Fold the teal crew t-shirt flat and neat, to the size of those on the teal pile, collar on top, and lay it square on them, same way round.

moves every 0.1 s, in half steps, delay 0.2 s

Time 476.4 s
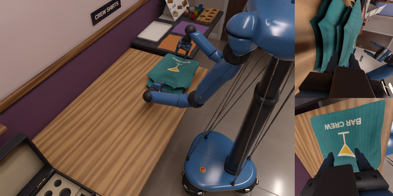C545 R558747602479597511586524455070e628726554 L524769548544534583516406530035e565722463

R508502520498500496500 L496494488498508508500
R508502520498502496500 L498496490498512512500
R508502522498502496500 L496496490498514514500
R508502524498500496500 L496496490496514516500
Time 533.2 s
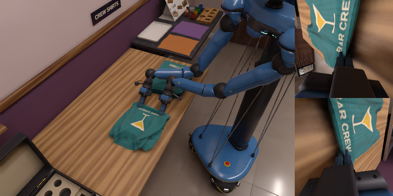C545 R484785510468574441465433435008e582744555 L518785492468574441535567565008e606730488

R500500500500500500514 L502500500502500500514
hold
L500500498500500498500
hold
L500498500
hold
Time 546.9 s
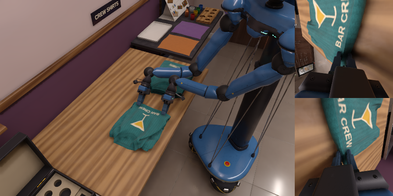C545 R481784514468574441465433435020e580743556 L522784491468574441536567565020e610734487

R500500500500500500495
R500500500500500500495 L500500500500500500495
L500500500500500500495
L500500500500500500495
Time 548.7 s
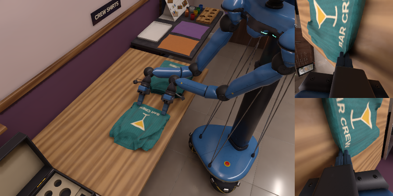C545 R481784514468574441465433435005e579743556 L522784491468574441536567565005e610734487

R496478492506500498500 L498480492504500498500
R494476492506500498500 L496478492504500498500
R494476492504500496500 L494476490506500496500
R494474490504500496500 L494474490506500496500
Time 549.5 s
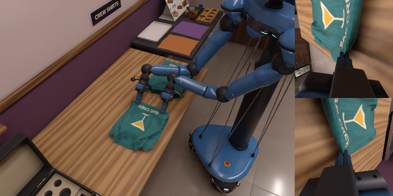C545 R479775510471579447462439430005e575740554 L520775488471580447538560570005e609734484

R490472482510500496500 L492472482508500496500
R490470482510500496500 L490472482510500494500
R490472480510500494500 L490470480510498494500
R488472478510500494500 L490470478510500494500
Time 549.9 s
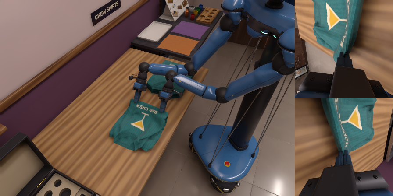C545 R477769506474584452460446426005e570736550 L518769484474584452540555574005e607733482

R490470478510500494500 L488472478510500494500
R490470478510500494500 L488472478510500494500
R488470478510500496500 L490472478510500494500
R490472478510500494500 L490470478510500496500
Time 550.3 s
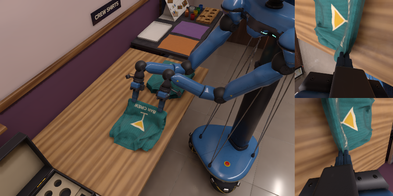C545 R475762502478588459458453422005e563731546 L515763479478588459542547578004e602731479

R490472480512500494500 L490472478510500494500
R490472478512500494500 L488474478510500494500
R490474478510500494500 L490474478510500494500
R490474480510500496500 L490474478510500494500
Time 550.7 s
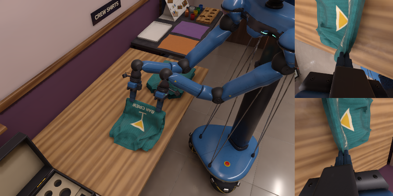C545 R472756497482592466456462419005e557723541 L513756474482592466544538581004e598728476

R490474480510500496500 L490474480510500496500
R490474482510500496500 L492476482510500496500
R492474482510500496500 L492476482510500494500
R494476482508500496500 L492478482510500494500
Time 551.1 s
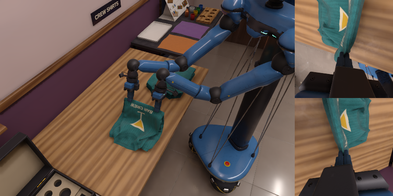C545 R470751492486595474455470416005e552715535 L511751470485595473546530583004e593724472

R492478484508500496500 L494478484508500496500
R492478486508500496500 L496478486506500498500
R494478486506500496500 L494478488506500498500
R496480488506500496500 L494482488506498496500
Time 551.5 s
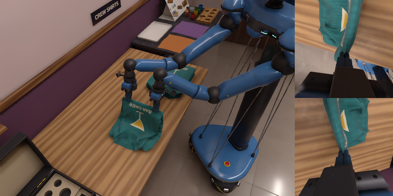C545 R468746488489597480454477414005e547706531 L509746466489597480547523585004e589720469

R496482490 L494484490506500496500
R498486492504500498500 L494486490504500498500
R500492496
R500496498
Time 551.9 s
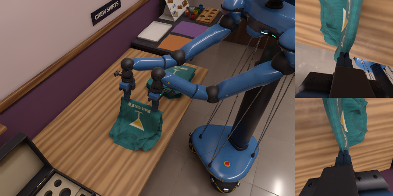C545 R467742486491598484453481413005e544698527 L507742463491598484547518586004e586716466

hold
hold
hold
hold
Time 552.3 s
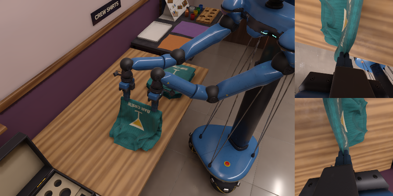C545 R466742485492598484453482413005e544695526 L507742463491598484547518587004e585715466

hold
R502496500 L500496500
R502490500e500492500 L500490500e500490500
R500480500e500480500 L502480500e500480500
R500468500e500468500 L502468500e500470500
R502458502e500462500 L502458500e498462500
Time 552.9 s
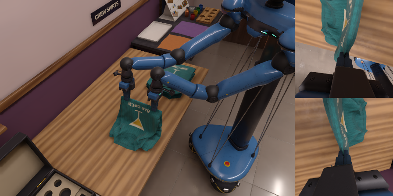C545 R466740485492598485453482413005e544695526 L507740463491598484547518587004e585714466

R502448502e500458500 L502450500e498456500
R502448500e500456500 L502450500e498456500
R500454500e500456498 L500456502e498458500
R500460500e500460500 L500460502e498460500
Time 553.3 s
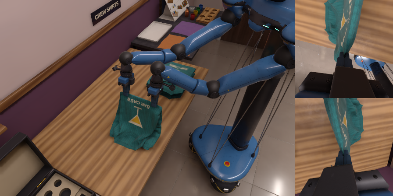C545 R466730485492598484453482413005e544687526 L507731463491598484547518587004e585706466

R500462500e500462500 L500462500e500462500
R502464500e500464500 L502464500e500462498
R502462500e500462500 L502462500e500462498
R502460500e500462500 L502460500e500462498
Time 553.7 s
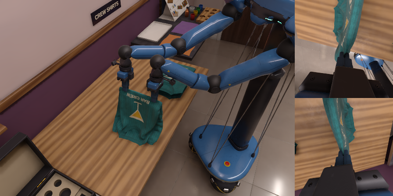C545 R466721485492598484453482413005e543678526 L507722463491598484547518587004e585697466

R502458500e500462500 L502458500e500460500
R500458502e500460500 L502458500e500460500
R500462502e500460500 L500462500e500460500
R500462500e500462500 L500464500e500460500
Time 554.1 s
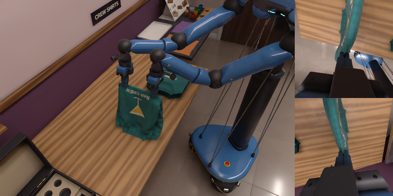C545 R466713485492598484453482413005e544669526 L507713463491598484547518587004e585689466

R502460500e500462500 L502460500e500460500
R502458500e500460500 L502458500e500460500
R502458500e500460500 L502458500e500460500
R502460500e500460500 L502460500e500460500
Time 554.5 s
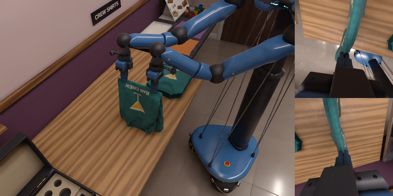C545 R466704485492598484453482413005e544660526 L507704463491598484547518587004e585680466

R500462500e500460500 L500462500e500460500
R500470500e500464500 L500470502e502464500
R500480500e502474500 L500480502e504474500
R502490500e502488500 L502490500e502488498
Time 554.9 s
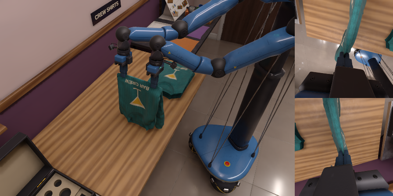C545 R466696485492598484453482413005e543651526 L507696463491598484547518587004e585671466

hold
R500498500 L500498500
hold
hold
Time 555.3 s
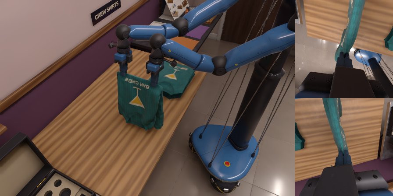C545 R467694485492598485453482413005e544648526 L507695463491598484547518587004e586668466

hold
hold
hold
hold
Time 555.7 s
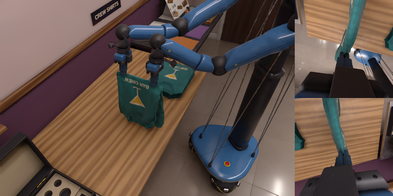C545 R466694485492598485453482413005e544648526 L507695463491598484547518587004e585668466

hold
hold
hold
hold
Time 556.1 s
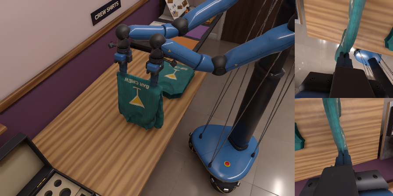C545 R466694485492598485453482413005e544648526 L507695463491598484547518587004e585668466

hold
hold
hold
hold
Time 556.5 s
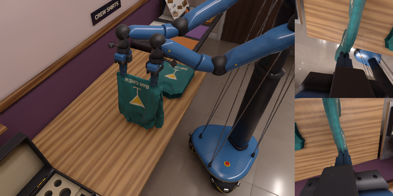C545 R466694485492598485453482413005e544648526 L507695463491598484547518587004e585668466

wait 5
R498498492492500504500 L498498492492500504500
R492498482484500508500 L492498480486500508500
R484500468488500506500 L486500466488500506500
R478504456 L480504456
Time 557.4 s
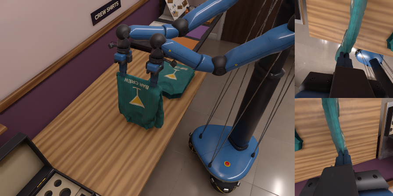C545 R466694484490598480454478414005e544649527 L506695462489597480547522586004e586668466

R492502478 L490504480
R512500520 L510502522
R524500550 L526500550
R530496560 L530496560
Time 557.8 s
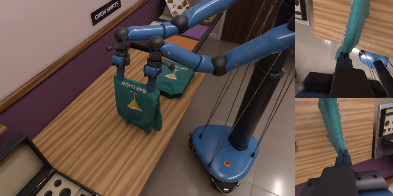C545 R463695479488597477454474415005e543643525 L504695456488597477546526585004e585667464

R524496548 L524496546
R502500502 L502498500
R480500456 L480500458
R470500436 L470502438
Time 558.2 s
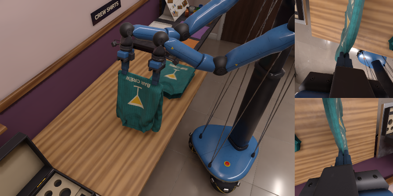C545 R468695489488596477454473415005e547658531 L509695467487596476546527585004e588671469

R470500440 L472502438
R492498480500502502500 L492500478
R516494530 L516496532
R528498562 L530494562
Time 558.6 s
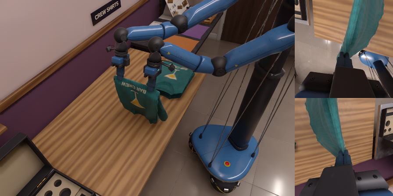C545 R462695477488597478454475415005e542643525 L503696454488597477546526585004e585667464

R532496566 L532492566
R522498542 L522498542
R496500492 L496500490
R476502448 L478502448
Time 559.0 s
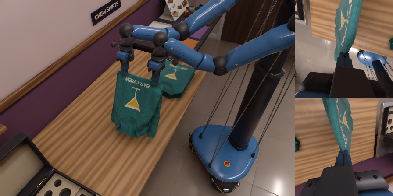C545 R468695489487596477454473416005e547657530 L509695467487596477546527585004e588671469

R472502434 L470502434
R474500444 L474502442
R494496488 L496498488
R518492538 L520494540
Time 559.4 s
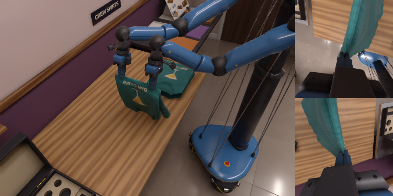C545 R463695479488597478454475415005e544648526 L504696456488597477546526585004e586668466

R530496564 L530494564
R530496564 L528494564
L516500532
R492502476 L490502476
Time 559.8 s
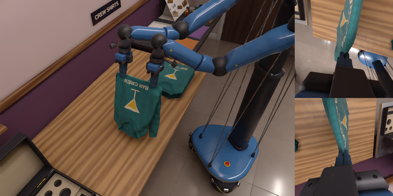C545 R467695486487596477454473415005e546654528 L507695464487596477546526585004e587670467

R472502434 L472502436
R476500444 L476500444
R498498494 L498500490
R512496526 L512496526
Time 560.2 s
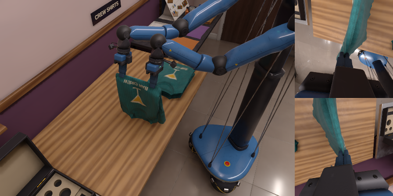C545 R464695481488597477454474415005e544650527 L505695459488597477546526585004e586669467

R512496528 L514494530
R506494516
hold
hold
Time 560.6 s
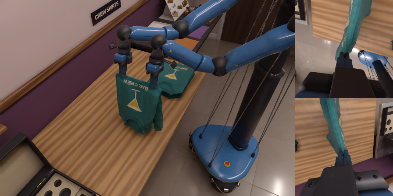C545 R465695483487596477454474415005e545652528 L506695461487596477546526585004e587669467

hold
hold
hold
hold
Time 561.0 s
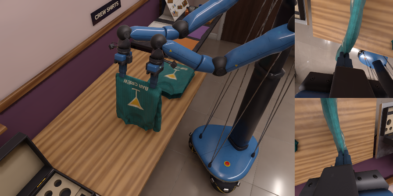C545 R465695483488597477454474415005e545652528 L506696460488597477546526585004e587669467

R504496508 L504494508
R504496508 L504494506
L502498502
hold
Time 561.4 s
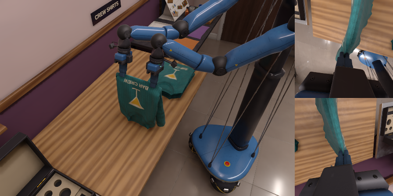C545 R466695484487597477454474415005e545652528 L506695462488596477546526585004e587669467

R500498498
hold
hold
hold
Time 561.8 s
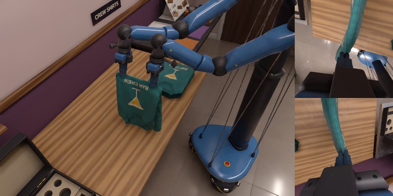C545 R466695484487597477454474415005e545653528 L506695461488597477546526585004e587669467

hold
hold
hold
hold
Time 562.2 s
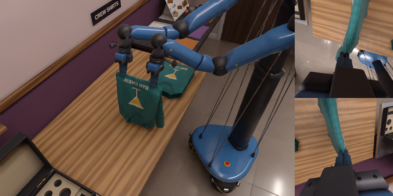C545 R466694484487597477454474415005e545653528 L506695462488597477546526585004e587669467

hold
hold
hold
hold
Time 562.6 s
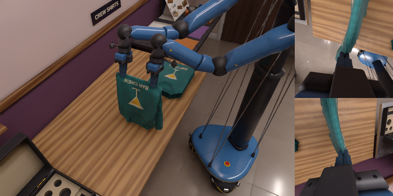C545 R466695484487597477454474415005e545653528 L506695461488597477546526585004e587669467

hold
hold
hold
hold
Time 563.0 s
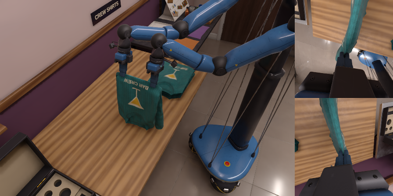C545 R466694484487597477454474415005e545653528 L506695462488597477546526585004e587669467

hold
hold
hold
hold
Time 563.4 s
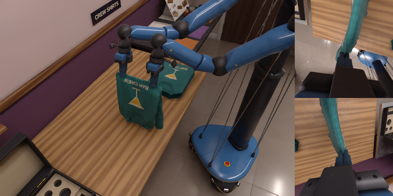C545 R466695484487597477454474415005e545653528 L506695462488597477546526585004e587669467

hold
hold
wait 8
R484498464494500504500 L484498466494500504500
R466498430488500506500 L468498432488500506500
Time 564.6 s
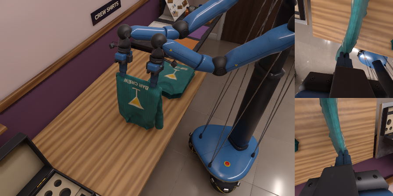C545 R466694484487597477454474415005e545653528 L506695462488597477546526585004e587669467

R480496458492500504500 L480498458492500506500
R508498514496500504500 L508498514
R526500550498500502500 L526498552
R532496564 L532496564498500500500
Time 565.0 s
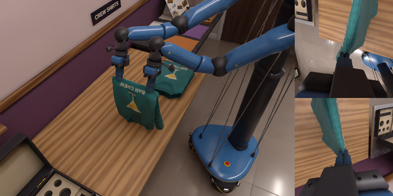C545 R462694476485595472455468417005e543644525 L502695453484595472545532583004e585668464

R532496566 L532496564
R528498554 L526498552
R506500506 L504500506
R482502458 L480500458
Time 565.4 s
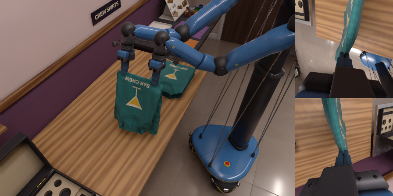C545 R468694489484594471455467417005e548661532 L509695467484594471545533583004e589672470

R470500436 L470500436
R468500436 L470502434
R470498440 L472498440
R484494468 L486496470
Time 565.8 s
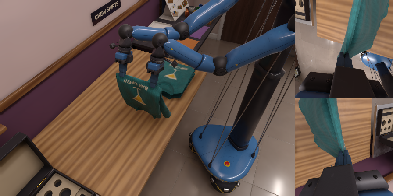C545 R464695481485595472455468417005e546656530 L505695459485595472545532583004e588671468

R510494516 L510496518
R526498552 L526496552
R530498564 L530496564
R530498562 L530498562
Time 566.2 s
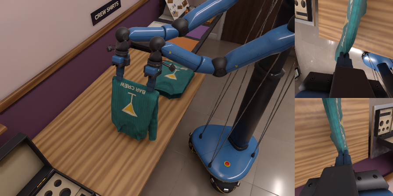C545 R463695478484595472455468417005e544648526 L503695456484595472545532583004e586669465

R528500556 L528500554
R510500516 L510502514
R486500470 L486500466
R474498442 L472498442
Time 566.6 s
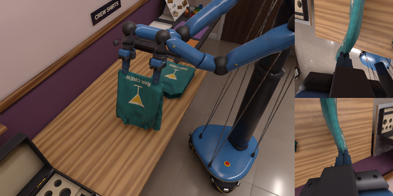C545 R469694491484594471455467417005e549663533 L509695468484594471545533583004e590673472

R470500436 L470500436
R470498440 L472500440
R480496460 L482498458
R504496504 L504496504
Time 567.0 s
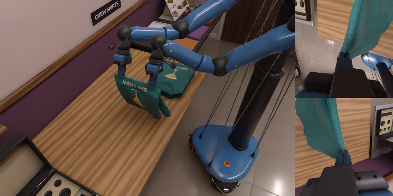C545 R463695478485595472455468417005e545652528 L503695456485595472545532583004e587670467

R522496546 L524496546
R530498564 L530496564
R532498564 L530498564
R530500560 L530498560
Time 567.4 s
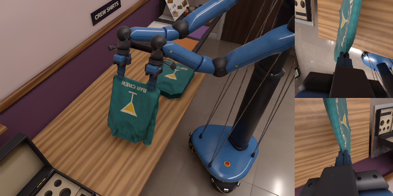C545 R464694480484595472455467417005e545652528 L505695458484594472545533583004e587670466

R514500526 L514500524
R490500478 L488500474
R474498444 L474500444
R470500436 L472502436
